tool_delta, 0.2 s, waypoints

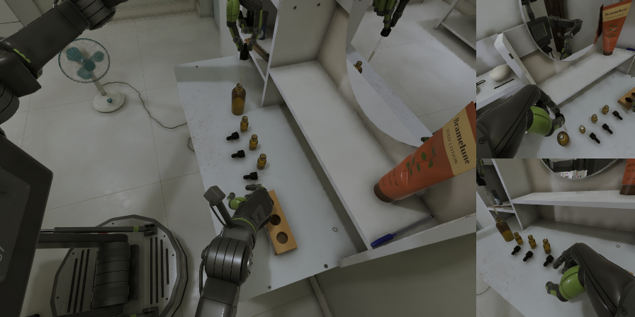R 30 540 226, -31 74 59, 89 0 46, 17, tips 15 24 124, 15 69 125, 6 43 74, -10 40 66, -22 39 60. L 30 338 520, 6 94 -35, -99 2 -11, 0, tips 15 -37 124, 16 -59 126, 6 -44 72, -10 -40 64, -22 -40 58. Base. Camera 594, 4 86 51, 100 -4 0

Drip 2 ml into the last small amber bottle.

R500500500t500500500i500500500m500500501r500500500l501501500 L522498535496500510500t500499500i500501500m500500500r500500501l500500500 B500500500
